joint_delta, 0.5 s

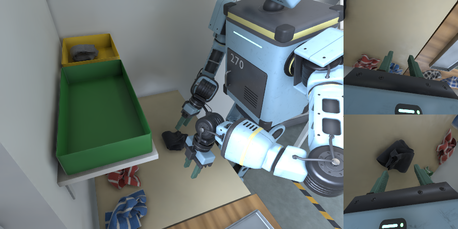R joints 25 5 -54 119 -10 -105 109, 356 -20 879, 48 -1 -88, 75 52 41, 70. L joints 75 52 -82 117 56 -80 71, 434 237 909, 25 2 -97, -9 100 0, 41. Torso joints 502. Base. Camera 669 622 1553, -29 -71 -65, -93 36 1

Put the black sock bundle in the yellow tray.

R557521477483576487378509 L500500500501500500500500 B500500500
